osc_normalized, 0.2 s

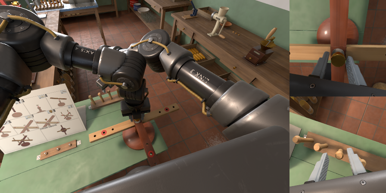R 661 70 137, 28 21 -94, 61 -79 1, 41. L 373 -56 207, 0 0 -100, -11 -99 0, 38. Base. Camera 122 -20 703, 58 -17 -80, -28 -96 0

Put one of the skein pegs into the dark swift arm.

[0.000, 0.000, 0.000, 0.000, 0.000, 0.000, 0.25, 0.000, 0.000, 0.000, -0.001, 0.001, 0.699, 0.30, 0.000, 0.000, 0.000]
